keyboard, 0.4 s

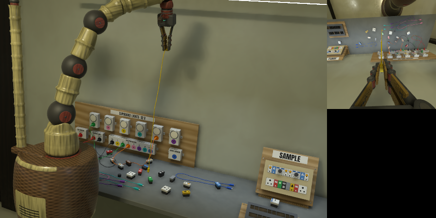R 29 131 1737, 8 97 22, -93 -1 36, 11. Base. Camera 968, 2 27 96, 100 -8 0

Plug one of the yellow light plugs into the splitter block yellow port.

> a1 s2 x11
